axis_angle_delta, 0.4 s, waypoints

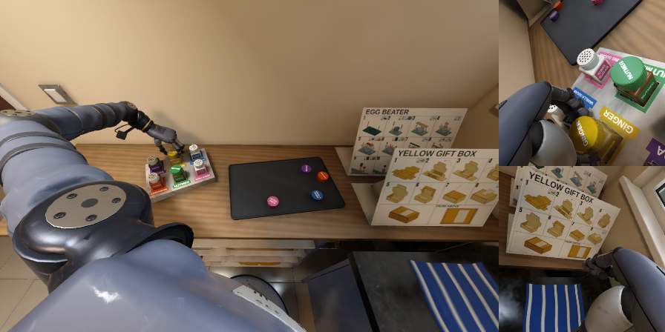R 380 -381 369, 0 0 -100, 100 0 0, 96, tips 15 -12 123, 21 106 124, 4 106 125, -13 107 122, -28 104 102. L 359 618 98, 0 0 -100, -52 86 0, 50, tips 14 -14 125, 24 -78 125, 6 -80 126, -10 -42 57, -22 -41 51. Base. Head 34 50. Camera 115 43 635, 53 35 -77, 55 -83 0

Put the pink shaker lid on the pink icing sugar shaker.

right position: -0.1 0.0 0.0; rotation: 0.01 -0.99 0.16 0.1
left position: -0.1 -0.1 0.0; rotation: 0.01 0.00 1.00 42.6; gripper: 5.2; thumb: 0.1 0.2 0.0; index: 0.0 -0.2 0.0; middle: 0.0 -0.1 0.0; ring: 0.0 0.2 0.6; little: 0.0 0.1 0.6
base: 0.0 0.0 0.0
head: -0.1 0.0
